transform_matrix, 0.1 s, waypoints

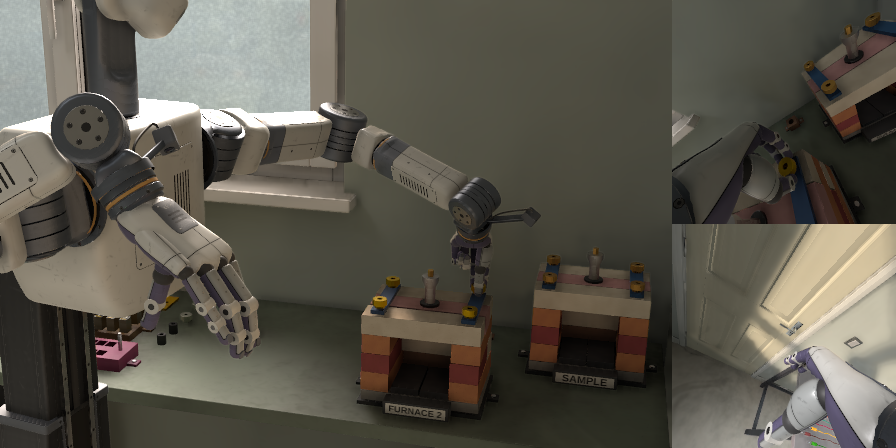R 420 -381 491, 0 0 -100, 100 0 0, 96, tips 15 -12 123, 21 106 124, 4 106 125, -13 107 122, -28 104 102. L 443 578 208, 0 0 -100, 28 -96 0, 20, tips 15 -29 124, 24 -64 125, 6 -64 125, -10 -40 60, -21 -40 55. Base. Camera 929 -1181 896, -39 87 -30, 91 41 0
right matrix: 0.001 1.000 -0.001 0.420 1.000 -0.001 0.002 -0.381 0.002 -0.001 -1.000 0.491; gripper: 0.096; thumb: 0.015 -0.012 0.123; index: 0.021 0.106 0.124; middle: 0.004 0.106 0.125; ring: -0.013 0.107 0.122; little: -0.028 0.104 0.102
left matrix: 0.961 0.275 -0.001 0.443 0.275 -0.961 0.004 0.578 0.000 -0.004 -1.000 0.208; gripper: 0.020; thumb: 0.015 -0.029 0.124; index: 0.024 -0.064 0.125; middle: 0.006 -0.064 0.125; ring: -0.010 -0.040 0.060; little: -0.021 -0.040 0.055
base: 0.000 0.000 0.000

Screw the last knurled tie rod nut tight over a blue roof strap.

right matrix: 0.001 1.000 -0.001 0.420 1.000 -0.001 0.001 -0.381 0.001 -0.001 -1.000 0.490
left matrix: 0.820 -0.572 -0.007 0.443 -0.572 -0.820 -0.001 0.578 -0.005 0.005 -1.000 0.208; gripper: 0.005; thumb: 0.015 -0.046 0.119; index: 0.023 -0.057 0.123; middle: 0.006 -0.057 0.123; ring: -0.010 -0.041 0.057; little: -0.021 -0.041 0.052
base: 0.000 0.000 -0.001
